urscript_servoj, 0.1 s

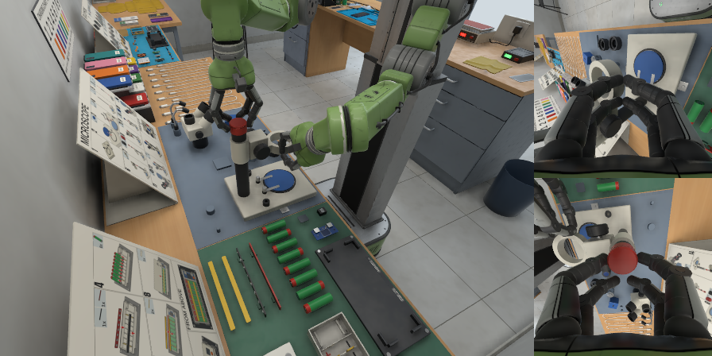R joints -35 45 5 60 126 141 166, 549 133 254, 0 1 -100, 100 -9 0, 37, tips 18 -27 147, 18 26 147, -18 13 143, -18 -13 143. L joints 27 -8 38 68 160 152 12, 436 201 170, -1 -71 -71, 1 71 -71, 0, tips 19 7 146, 18 -6 146, -18 -7 146, -18 6 146. Torso joints 835. Base. Camera 724 672 614, -31 -65 -70, -90 43 0
servoj([-0.6105, 0.7825, 0.0851, 1.0444, 2.2008, 2.4523, 2.8964]) # right
rq_move(180) # right
set_thumb([0.018, -0.027, 0.147]) # right
set_index([0.018, 0.026, 0.147]) # right
set_middle([-0.018, 0.013, 0.143]) # right
set_ring([-0.018, -0.013, 0.143]) # right
servoj([0.4676, -0.1453, 0.6661, 1.1845, 2.7885, 2.6590, 0.2009]) # left
rq_move(255) # left
set_thumb([0.019, 0.007, 0.146]) # left
set_index([0.018, -0.006, 0.146]) # left
set_middle([-0.018, -0.007, 0.146]) # left
set_ring([-0.018, 0.006, 0.146]) # left
set_torso([0.835])
set_base([0.000, 0.000, 0.0000])

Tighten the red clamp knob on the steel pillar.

servoj([-0.6125, 0.7845, 0.0848, 1.0412, 2.1931, 2.4565, 2.9114]) # right
rq_move(172) # right
set_thumb([0.018, -0.029, 0.147]) # right
set_index([0.018, 0.029, 0.147]) # right
set_middle([-0.018, 0.017, 0.144]) # right
set_ring([-0.018, -0.016, 0.144]) # right
set_thumb([0.019, 0.004, 0.145]) # left
set_index([0.018, -0.003, 0.145]) # left
set_middle([-0.018, -0.004, 0.144]) # left
set_ring([-0.018, 0.003, 0.144]) # left
set_base([0.000, 0.000, -0.0003])
